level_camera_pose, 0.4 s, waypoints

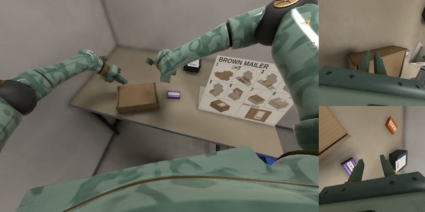R 44 421 466, 8 80 60, 16 -60 78, 44. L -215 479 464, 51 84 18, 86 -50 -11, 12. Base. Camera 1349, 0 85 52, 100 0 0
R511605367508580560516440578044 L446620366551584518586450489012 B500500500

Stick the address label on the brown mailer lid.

R539612385532552579519414548044
